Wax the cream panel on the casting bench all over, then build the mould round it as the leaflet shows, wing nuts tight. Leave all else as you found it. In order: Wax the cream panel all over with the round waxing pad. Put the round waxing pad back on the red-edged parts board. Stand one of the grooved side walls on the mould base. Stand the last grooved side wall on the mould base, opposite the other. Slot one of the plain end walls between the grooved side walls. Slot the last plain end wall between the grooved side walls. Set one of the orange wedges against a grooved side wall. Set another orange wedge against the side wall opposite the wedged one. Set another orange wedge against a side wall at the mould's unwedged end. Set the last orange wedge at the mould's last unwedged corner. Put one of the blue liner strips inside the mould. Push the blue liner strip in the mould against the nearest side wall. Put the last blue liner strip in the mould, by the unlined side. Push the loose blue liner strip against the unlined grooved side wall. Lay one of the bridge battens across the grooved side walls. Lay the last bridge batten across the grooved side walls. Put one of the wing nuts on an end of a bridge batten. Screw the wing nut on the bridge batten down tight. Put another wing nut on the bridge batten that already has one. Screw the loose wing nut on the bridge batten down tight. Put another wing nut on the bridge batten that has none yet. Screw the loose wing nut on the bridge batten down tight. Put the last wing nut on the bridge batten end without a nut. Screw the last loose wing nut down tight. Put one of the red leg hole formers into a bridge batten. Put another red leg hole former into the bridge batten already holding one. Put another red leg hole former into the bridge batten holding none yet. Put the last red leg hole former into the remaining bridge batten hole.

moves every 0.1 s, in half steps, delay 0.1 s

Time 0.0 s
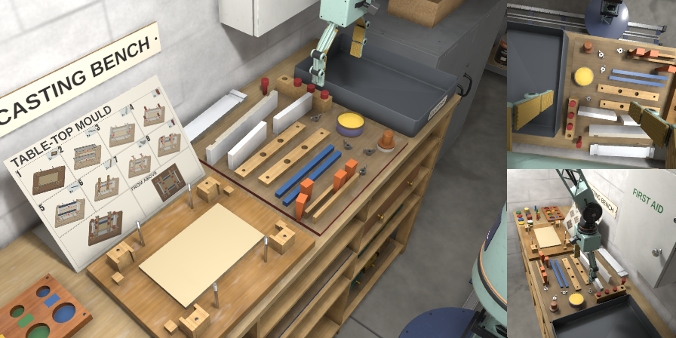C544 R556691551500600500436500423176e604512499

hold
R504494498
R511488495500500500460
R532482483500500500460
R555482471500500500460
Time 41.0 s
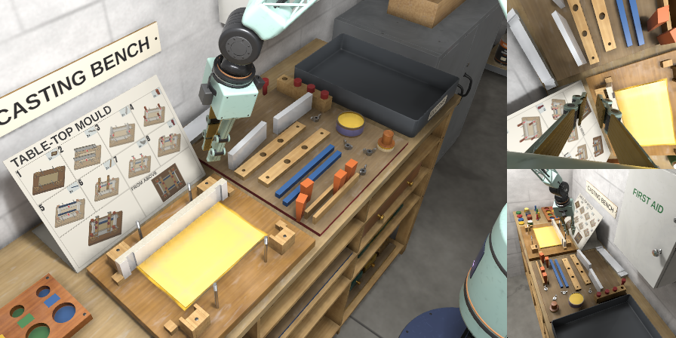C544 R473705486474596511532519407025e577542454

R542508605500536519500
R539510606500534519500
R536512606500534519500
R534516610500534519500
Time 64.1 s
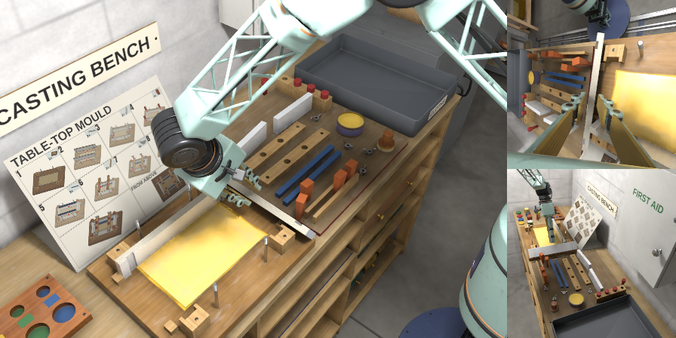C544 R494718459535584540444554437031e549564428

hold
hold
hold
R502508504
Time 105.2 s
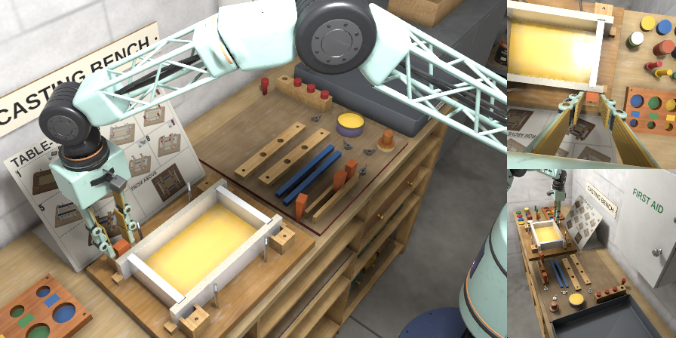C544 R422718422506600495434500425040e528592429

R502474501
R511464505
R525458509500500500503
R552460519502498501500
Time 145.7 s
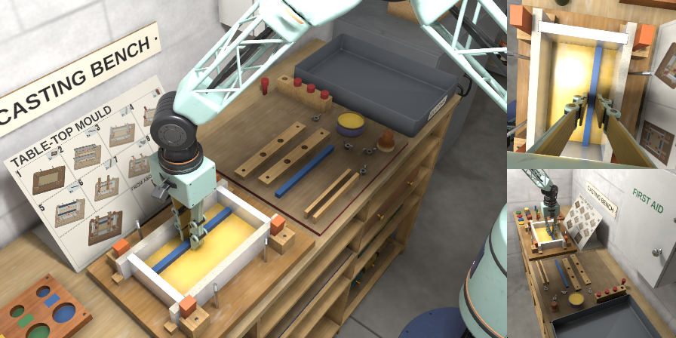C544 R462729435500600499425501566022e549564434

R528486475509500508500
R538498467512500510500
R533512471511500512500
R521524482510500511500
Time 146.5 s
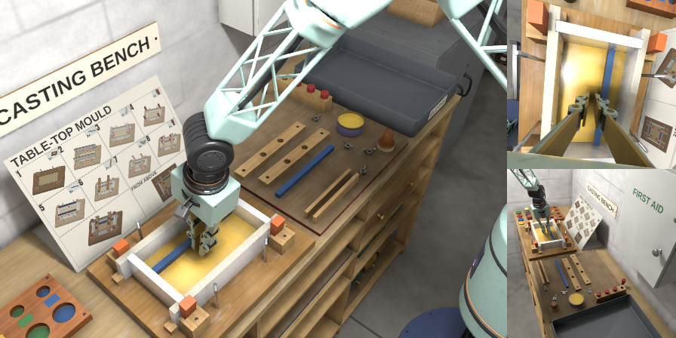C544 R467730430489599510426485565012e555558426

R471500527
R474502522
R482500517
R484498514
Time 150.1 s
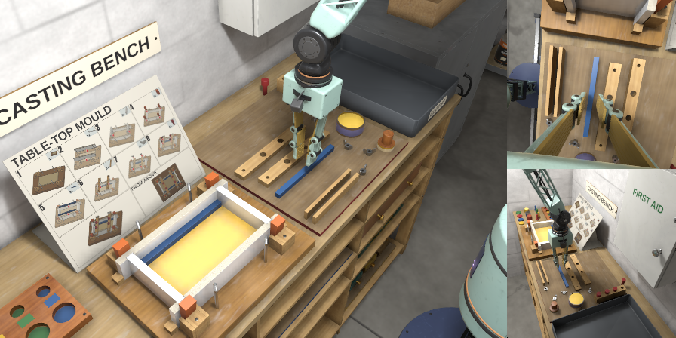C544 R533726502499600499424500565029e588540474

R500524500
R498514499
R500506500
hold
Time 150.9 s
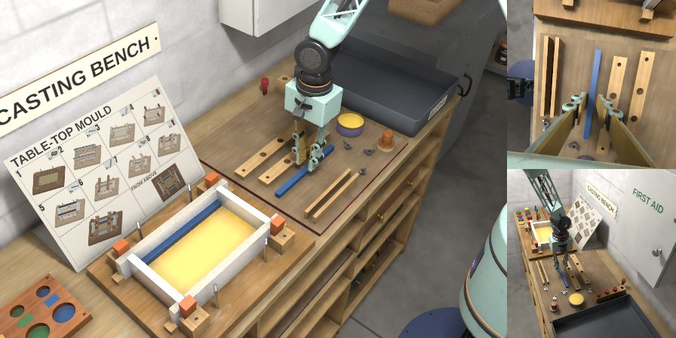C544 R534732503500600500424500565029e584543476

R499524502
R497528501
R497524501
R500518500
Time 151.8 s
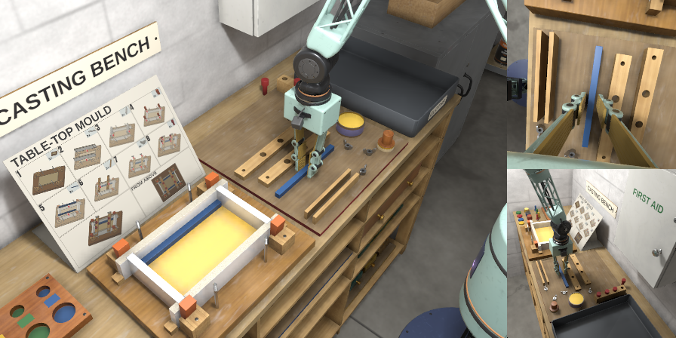C544 R534738503500600500424500565029e579547479

R500500500
hold
hold
hold
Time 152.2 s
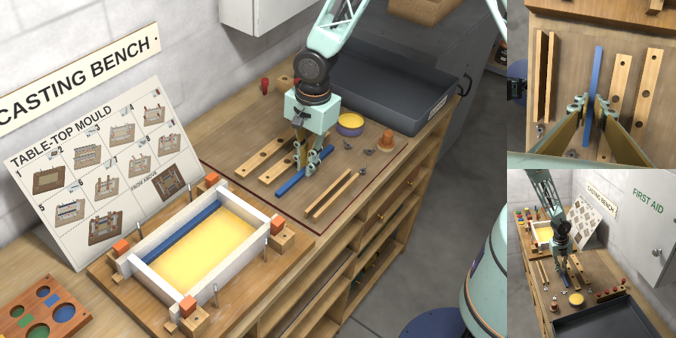C544 R534738503500600500424500565015e579547479

R500498500
R500488500
R499474497
R493448488
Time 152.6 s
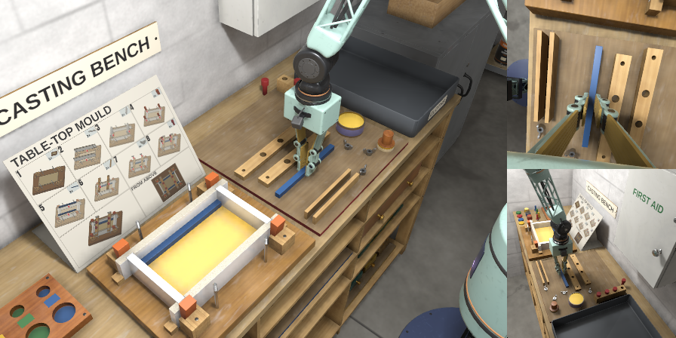C544 R534737503500600500424500565014e580547478

R482428476
R465422454
R451430435
R441444422
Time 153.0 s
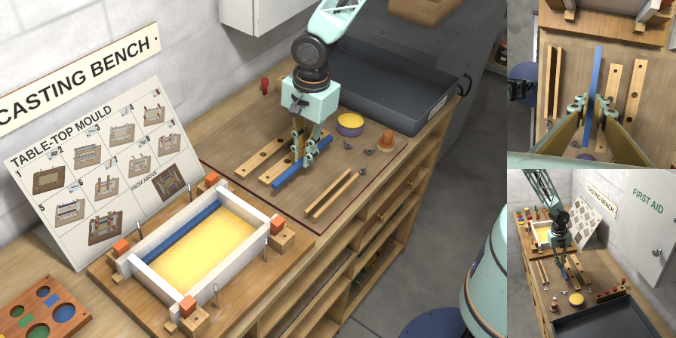C544 R530724498500600501424500565014e587540471

R435452416497502501500
R433462412
R432470409
R431476408
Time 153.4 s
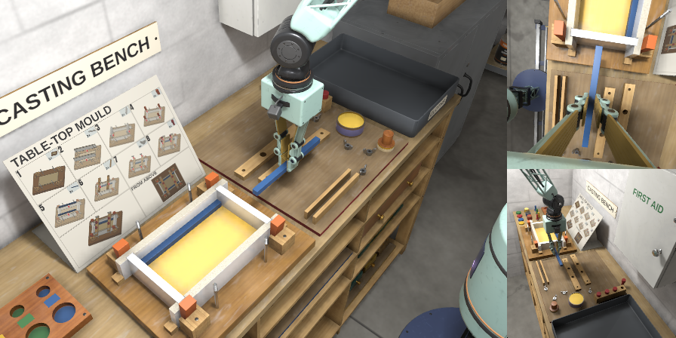C544 R518714482501600502425500566014e587537458

R432480406
R432484406
R430488405
R431492408
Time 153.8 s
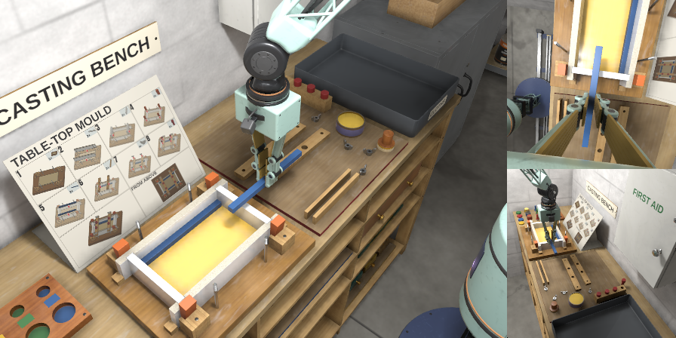C544 R504709463501600501425500566014e582538447

R429494407
R429498407
R429502407
R431508408
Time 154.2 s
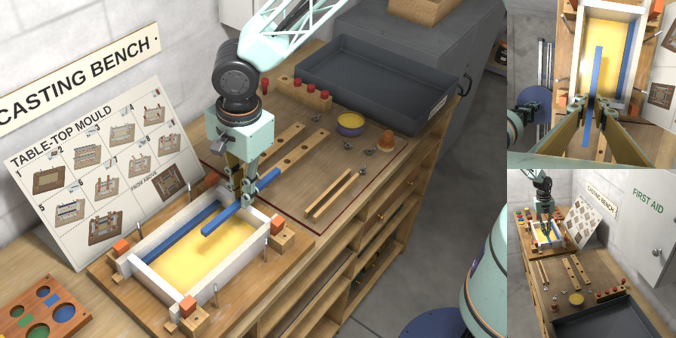C544 R490707444501600501425500566014e575542438

R435516413
R447524430
R465530451
R483534475
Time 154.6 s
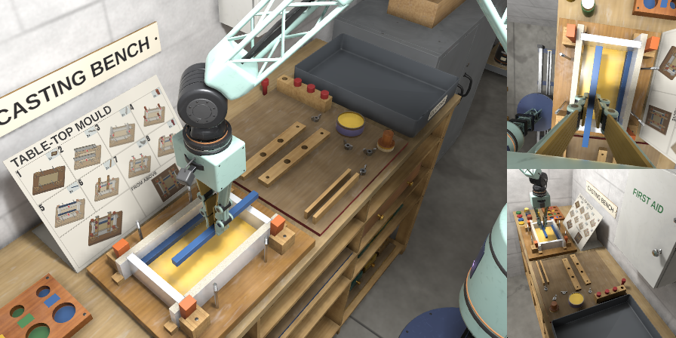C544 R477710427501600501425500566014e566549429

R492534490
R497526501
R501516503
R502508501
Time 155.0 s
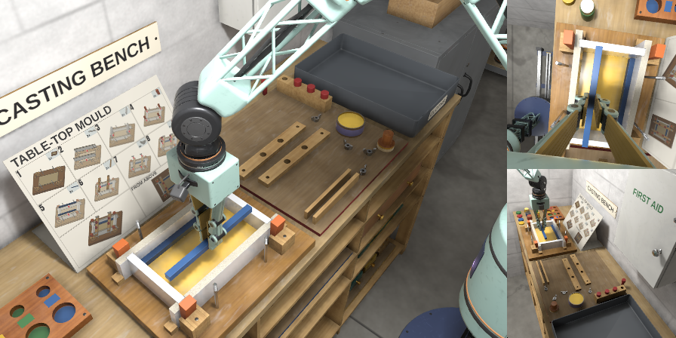C544 R474716424500600500425500566014e562552427

hold
hold
hold
R500506500
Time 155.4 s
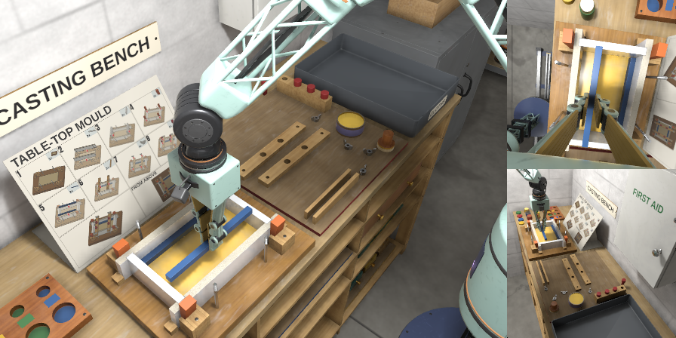C544 R475717424500600500425500566014e561552427

R502512501
R502518501
R502520501
R500530500
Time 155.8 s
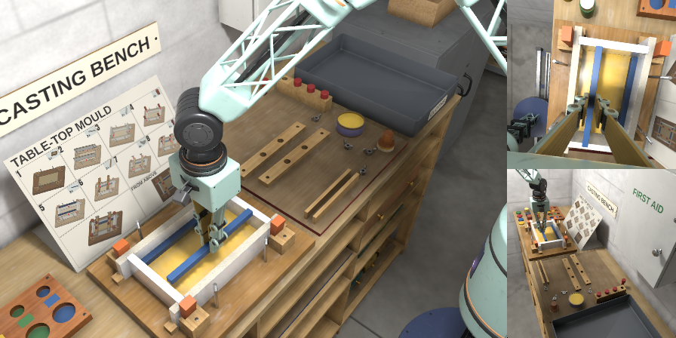C544 R475719424500600500425500566014e560553427

R500540500
R498544499
R500540500
R500528500
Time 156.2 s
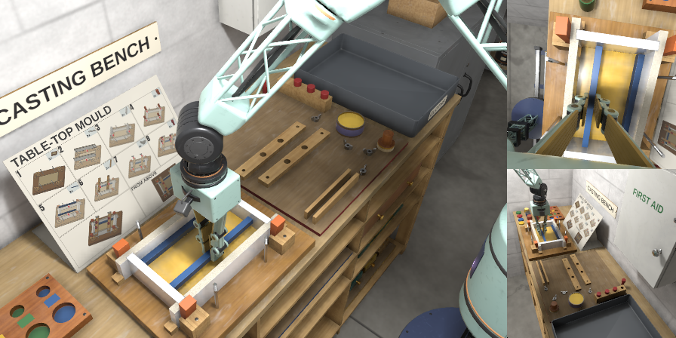C544 R475728424501600500425501566014e556557427

R500518500
R500508500
R500504500
hold
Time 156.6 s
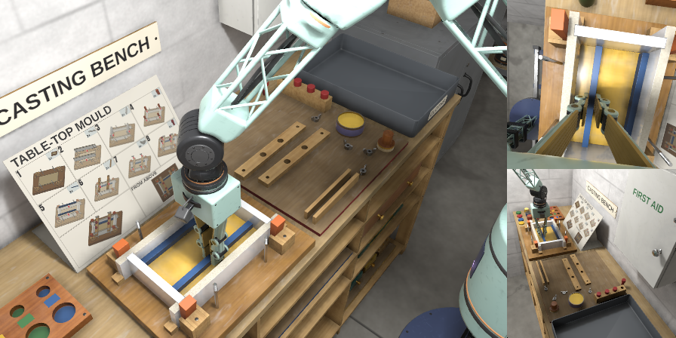C544 R475731424500600500425500566014e554559427

R500502500500500500500
R500502500
R500502500500502500510
R500502500500502500507
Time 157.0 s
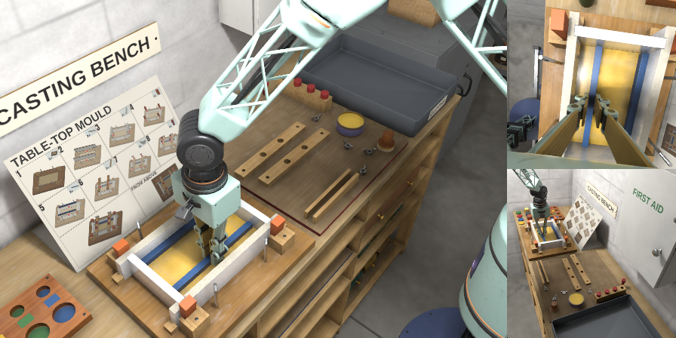C544 R475731424500600500425500566014e554559427

R500502500
hold
R500500500
R500490500
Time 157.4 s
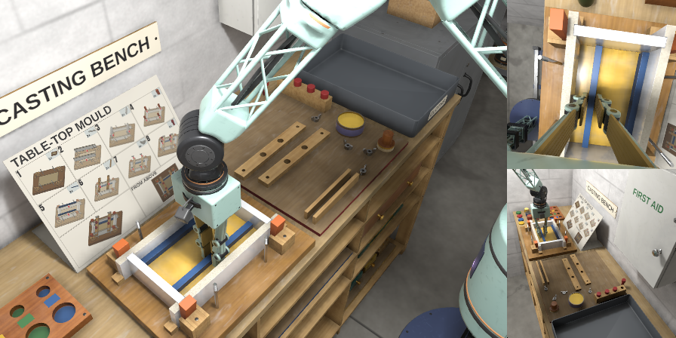C544 R475731424500600500425500566022e554559427

R499478502
R494472506499500497500
R485474512496500495490
R470486524493500493500
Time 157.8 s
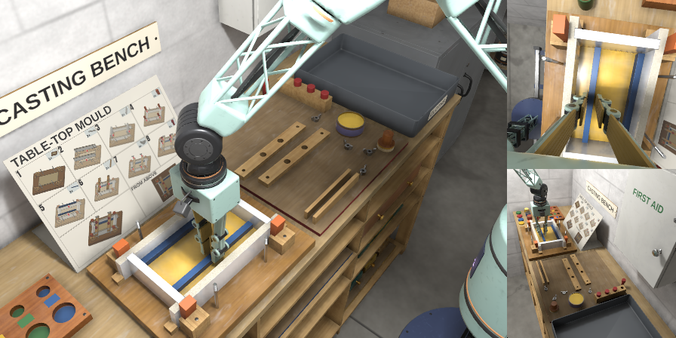C544 R474727425501600500425501566022e555558427

R464496534490500489500
R467516529489500488500
R479528518489500488500
R501526498493500493500
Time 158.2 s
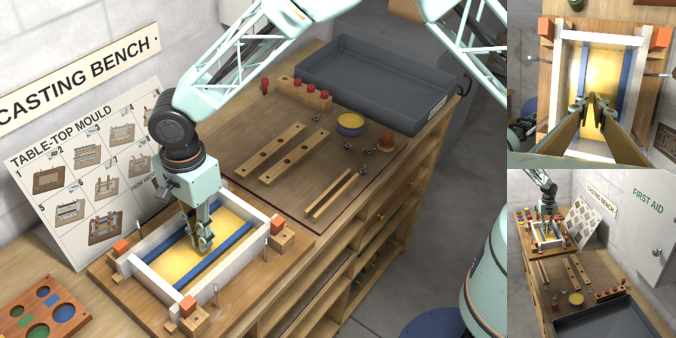C544 R468727430509599493426511566012e550563433

R516516486497500498500
R531506474
R532502473
R529502473
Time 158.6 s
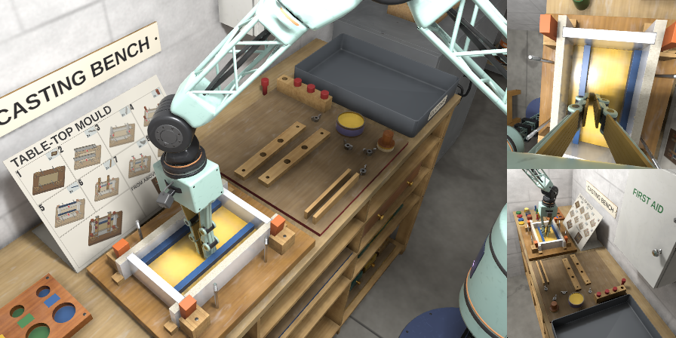C544 R471730427511599490426515566012e547566434

R523498479
R518498483
R516500486
R510502492
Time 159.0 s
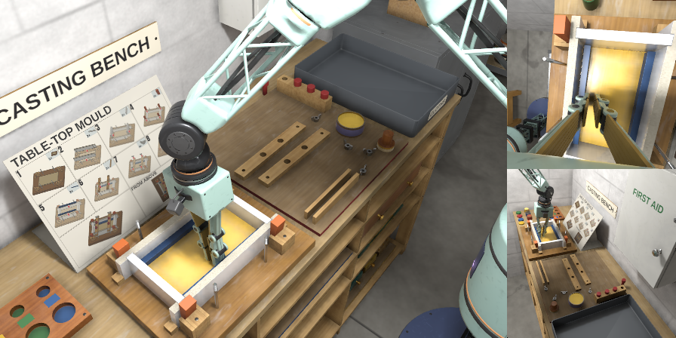C544 R476730423510599491426514566012e550563431

hold
hold
R500500500
R499500502
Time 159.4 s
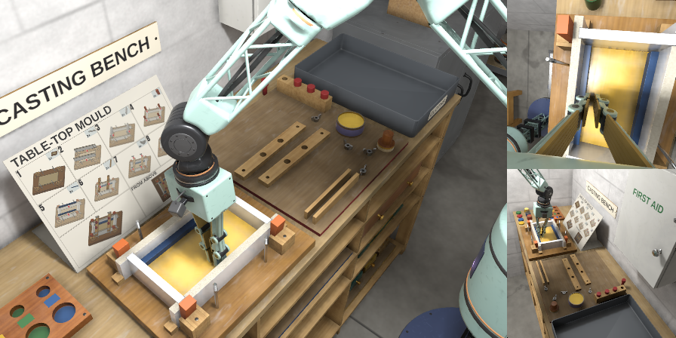C544 R477730422511599491426514566011e551562431

R491498506
R484494514
R480478516502500501500
R484460514502500504500
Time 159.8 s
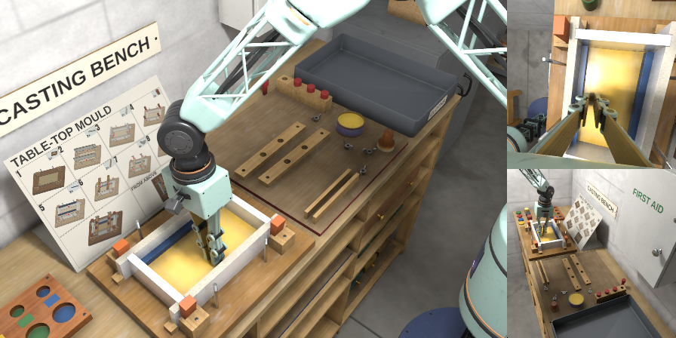C544 R474729424511599491426514566012e550563431

R491442506
R497438505
R505446510502500501500
R514458523503500499537
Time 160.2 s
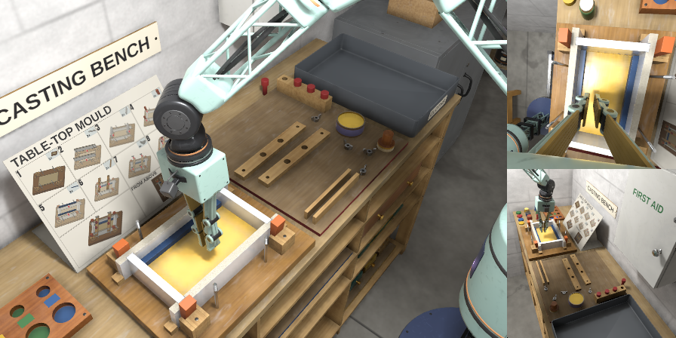C544 R473718426509599492426512566012e555558432

R527472546
R539482568502500501500
R551490583
R556492591503500502500
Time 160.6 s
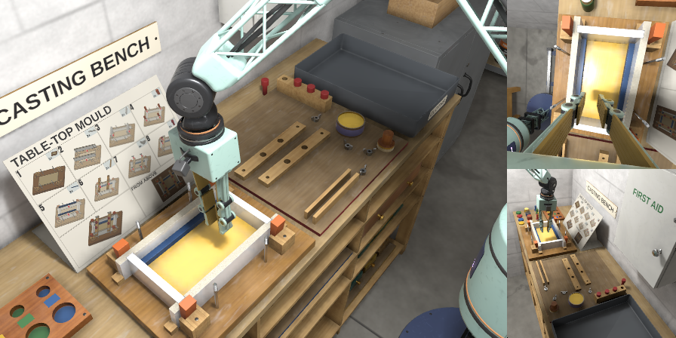C544 R479713436507599493426510566039e561552436

R555498595503500502500
R556500595
R557502596504500500500
R557506593
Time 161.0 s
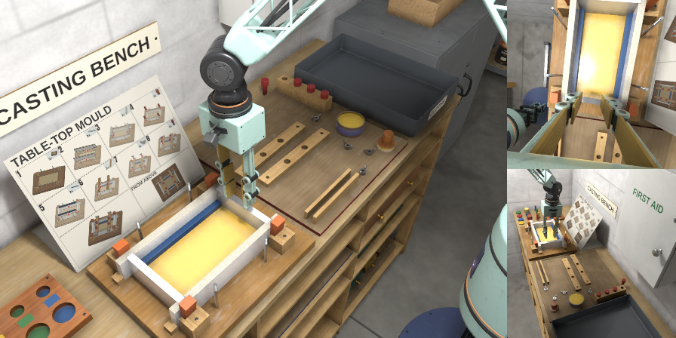C544 R491712455505600493425508566049e569546446

R558506594506500502500
R554510597506500502500
R557510596506500502500
R555512595
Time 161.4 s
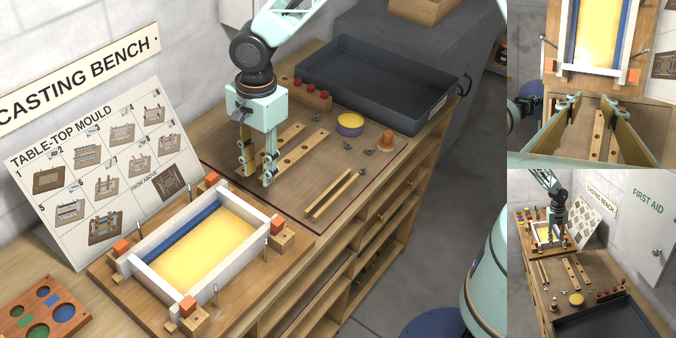C544 R503714475503600495425505566049e576543456

R557514593507500500500
R555516595
R557520593506500502500
R554522594506500502500
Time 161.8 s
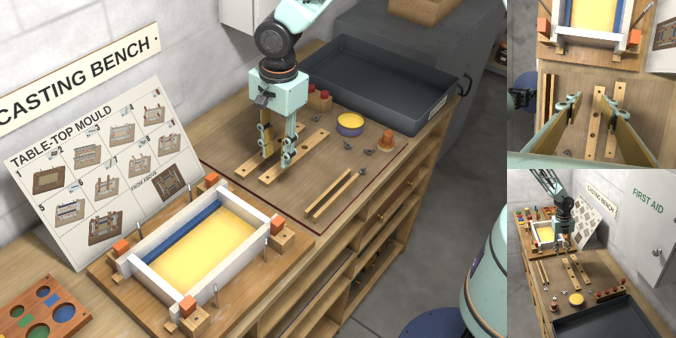C544 R514717494501600497425503566049e582541466

R554526589
R551530587507500500500
R541538574
R531540551
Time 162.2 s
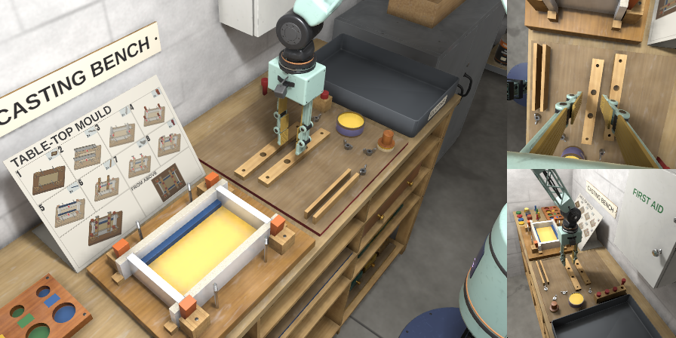C544 R525722512500600499425500566049e586542477

R516540527
R505534510
R500522500503500499500
R498516499
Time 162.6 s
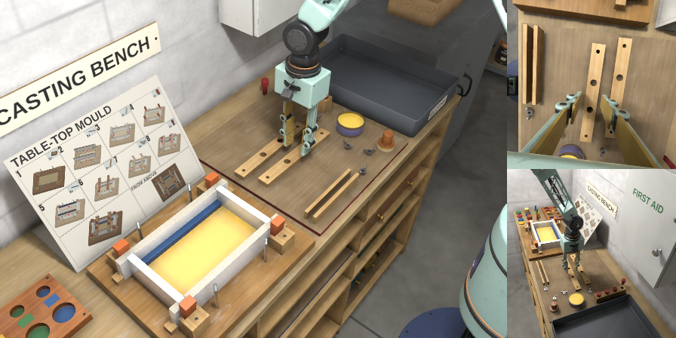C544 R528730517500600500425500567049e584546484

hold
hold
hold
R500506500
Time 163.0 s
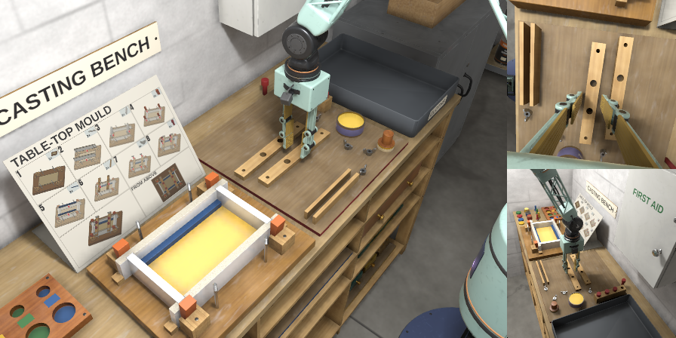C544 R528731517500600500425500566049e582547484

R500516500
R500526500
R500530500
R500526500
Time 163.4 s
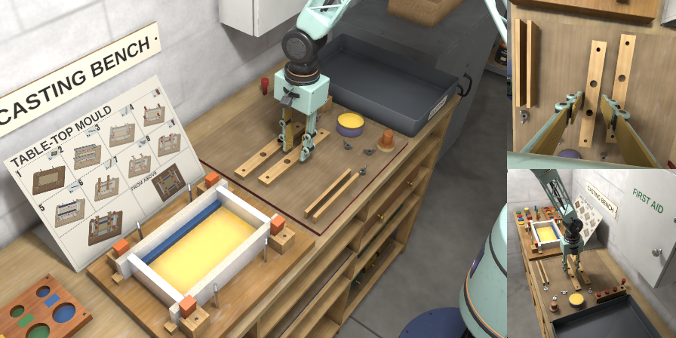C544 R528735517500600500425500567049e581549485

R500518500
hold
R500502500
hold
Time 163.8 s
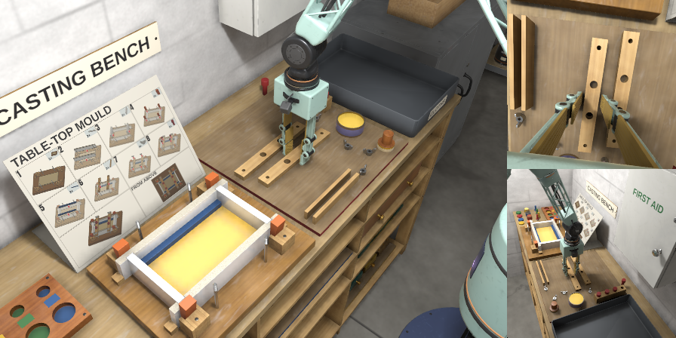C544 R528738517500600500425500567049e578551486

R500500500500500500480
hold
hold
hold
hold
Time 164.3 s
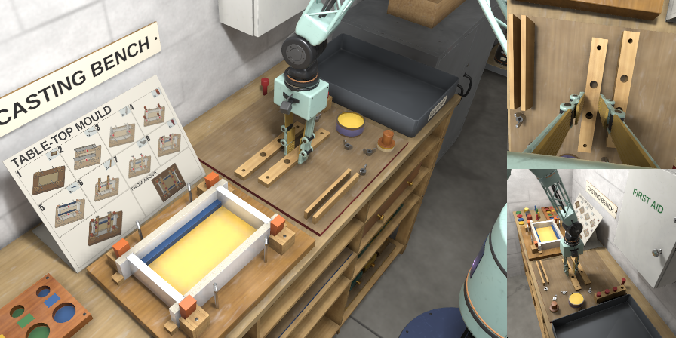C544 R528738517500600500425500567035e578551486

hold
R500494500
R500482500
R498460496
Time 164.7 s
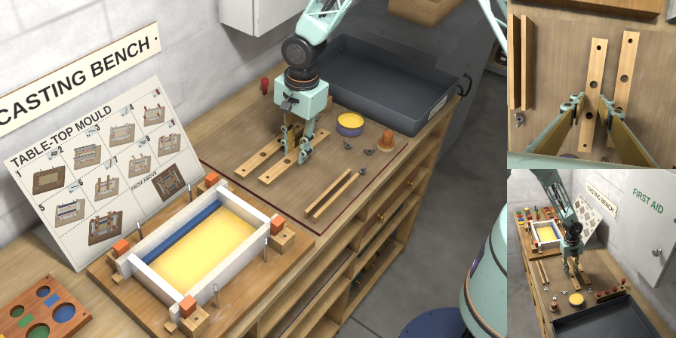C544 R528738517500600500425500567034e578551486

R491436487
R483426475500496500500
R473430464498488499500
R463440450498480499500
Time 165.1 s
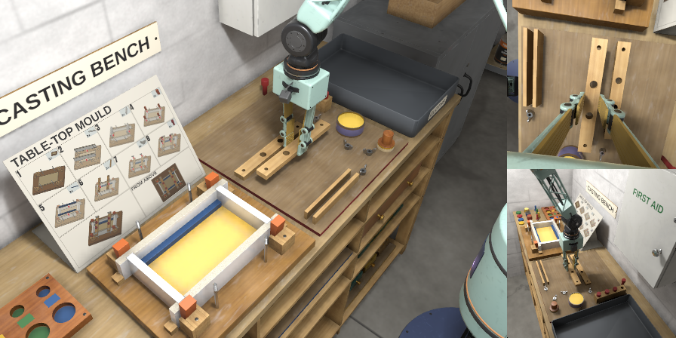C544 R526726515499600501425499566034e584544480

R452444434498470499500
R445448422500464500500
R439454418500460500500
R440462416497460501500
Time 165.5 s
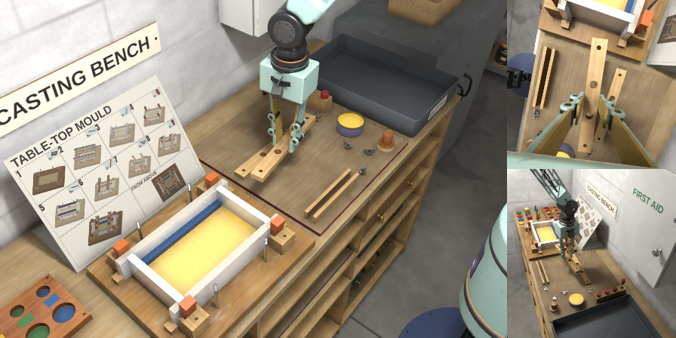C544 R517714502500600501413499550034e586539469

R440468416497460501500
R441470414497460501500
R440474416497460501500
R440478416497460501500
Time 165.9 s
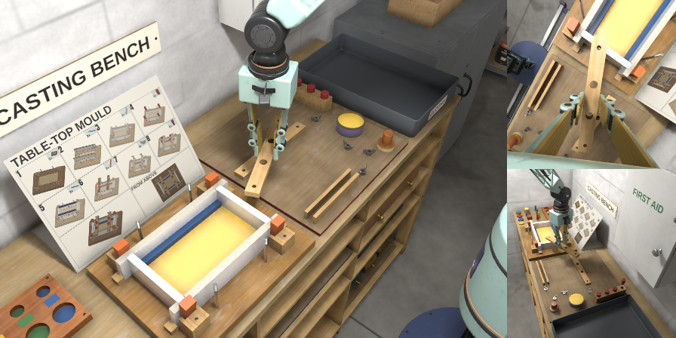C544 R505707485501600502403500523034e584539458

R440482416496460502500
R440484416496460502500
R441486417496462502500
R440488416496460502500
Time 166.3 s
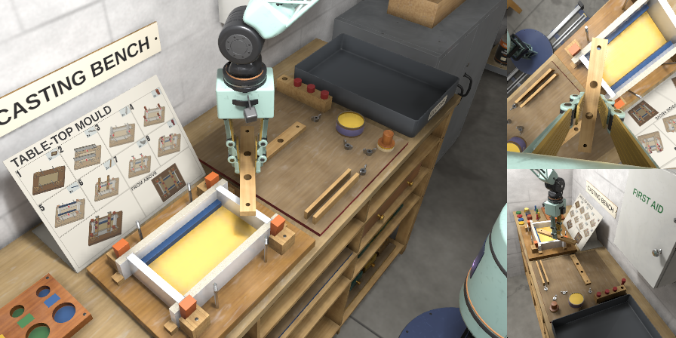C544 R493703468501600502400501495034e579540449

R440490416497460501500
R440492416497460501500
R440494416497462501500
R440496416498460503500
